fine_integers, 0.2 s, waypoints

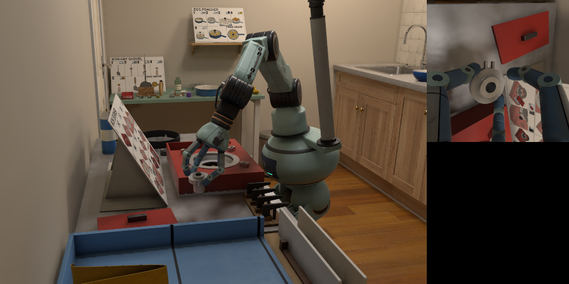R 507 506 118, 50 6 -86, 63 -71 31, 50, tips 0 -37 147, 21 12 144, -32 21 147. Base. Camera 806 1535 535, -31 -91 -29, -95 32 0
50660,50640,11806,26786,11237,7524,5016,0,-3693,14662,2062,1199,14380,-3225,2096,14674,0,0,0

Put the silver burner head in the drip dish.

49183,48467,13643,25894,15072,6132,3447,0,-2793,14462,2162,1299,14380,-2425,996,14374,7,5,1
